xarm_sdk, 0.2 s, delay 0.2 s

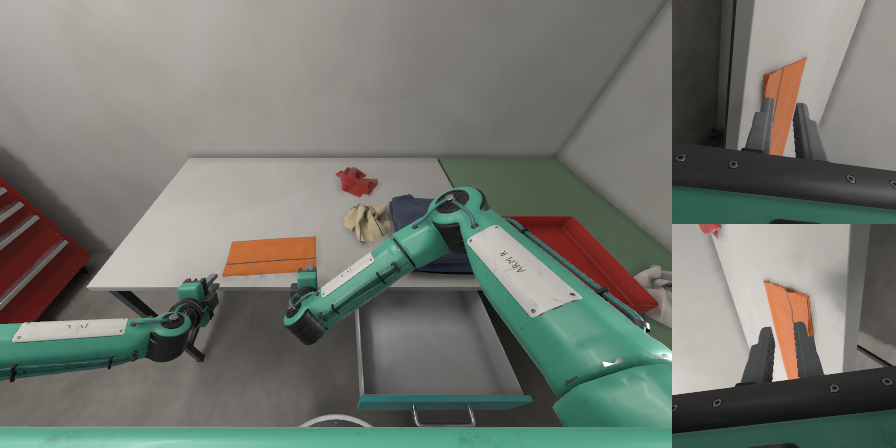R 542 77 860, 89 6 -45, -45 -3 -89, 20. L 509 348 861, 88 4 -46, 46 4 89, 20. Base. Head 0 45. Camera 136 2 1470, 71 0 -71, 0 -100 0
right.set_servo_cartesian([542.4, 77.4, 860.2, -116.8, 0.0, -86.2])
right.set_gripper_position(153)
left.set_servo_cartesian([509.4, 347.6, 860.7, 117.7, 0.9, 93.3])
left.set_gripper_position(152)
base.move(0.0, 0.0, 0.0)
head.move(0.1, 45.0)

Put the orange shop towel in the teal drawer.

right.set_servo_cartesian([542.4, 79.8, 864.2, -117.3, 0.4, -87.7])
left.set_servo_cartesian([508.6, 347.5, 860.4, 117.6, 0.9, 93.2])
